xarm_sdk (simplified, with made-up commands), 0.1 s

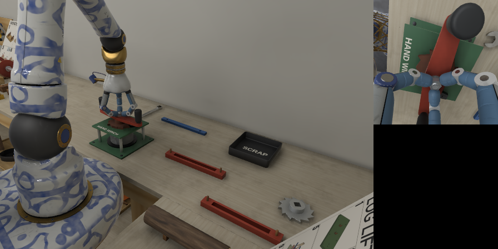R 364 208 106, 0 0 -100, 100 -6 0, 15, tips 0 -14 132, 13 8 133, -16 7 133. Base. Camera -86 -556 517, 63 62 -46, 71 -70 3
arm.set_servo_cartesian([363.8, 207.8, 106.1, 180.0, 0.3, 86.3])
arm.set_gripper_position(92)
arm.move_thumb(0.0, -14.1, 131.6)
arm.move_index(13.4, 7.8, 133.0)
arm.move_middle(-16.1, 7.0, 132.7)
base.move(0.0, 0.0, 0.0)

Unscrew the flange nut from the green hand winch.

arm.set_servo_cartesian([365.2, 207.9, 105.8, 180.2, -0.2, 113.3])
arm.set_gripper_position(4)
arm.move_thumb(0.0, -4.9, 125.5)
arm.move_index(-2.0, -0.7, 120.9)
arm.move_middle(1.4, 1.0, 120.6)
base.move(0.2, -0.1, 0.0)
